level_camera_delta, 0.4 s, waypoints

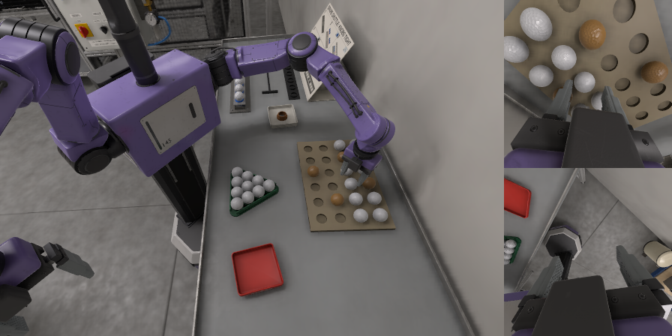R -340 399 66, 0 100 0, -67 0 -75, 94. L 290 673 458, -1 100 0, -69 0 72, 52. Base. Camera 1623, -5 80 60, 100 7 0

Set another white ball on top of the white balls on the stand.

R500500500 L508539499501497499500 B500500500
